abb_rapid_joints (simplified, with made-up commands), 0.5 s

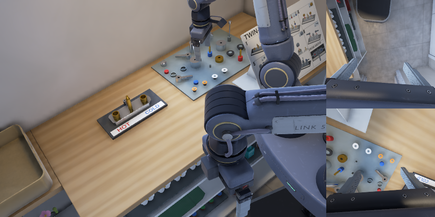R joints 47 3 -25 107 -6 52 -22, 163 -557 196, 0 0 -100, 73 68 0, 93. L joints -27 17 -3 85 -17 87 27, 427 127 382, 0 0 -100, 0 100 0, 110. Torso joints 571. Base. Camera 591 428 974, -15 -69 -71, -93 35 -14
T_ROB_R: MoveAbsJ [47.3,3.0,-24.6,106.9,-6.2,51.5,-21.7], v10, fine, tool0;
T_ROB_R: g_MoveTo 93.3;
T_ROB_L: MoveAbsJ [-27.3,17.1,-2.6,84.5,-17.4,87.3,27.0], v10, fine, tool0;
T_ROB_L: g_MoveTo 110.0;
Set_torso [570.5];
Set_base [0.0,0.0,0.0];

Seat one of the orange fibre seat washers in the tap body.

T_ROB_R: MoveAbsJ [51.1,16.4,-25.5,110.7,3.0,34.9,-17.8], v200, fine, tool0;
T_ROB_R: g_MoveTo 36.5;
Set_base [0.1,0.0,0.0];
